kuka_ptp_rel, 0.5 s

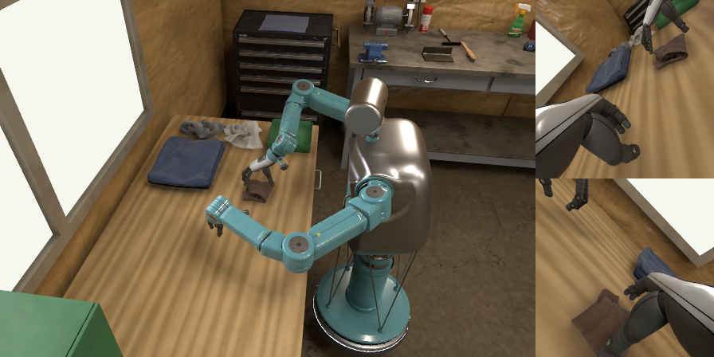R joints 114 25 -107 116 56 -75 96, 516 -53 888, 0 0 -100, 100 6 0, 96, tips 15 -9 124, 22 102 125, 4 103 126. L joints 93 48 -76 79 99 -62 -29, 619 240 903, 0 0 -100, -57 82 0, 31, tips 15 -24 124, 21 -70 125, 4 -70 125. Torso joints 209. Base. Camera 291 1210 1979, 11 -76 -64, -99 -15 1

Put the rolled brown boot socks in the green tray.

R: PTP_REL {A1 -4.29, A2 -1.90, A3 -2.72, A4 -0.94, A5 -5.41, A6 -0.09, A7 3.85}
R: GRIP(95.4)
L: PTP_REL {A1 -0.23, A2 0.07, A3 -0.04, A4 0.07, A5 -0.02, A6 0.19, A7 -0.07}
L: GRIP(31.3)
SET_torso({t1 1.6})
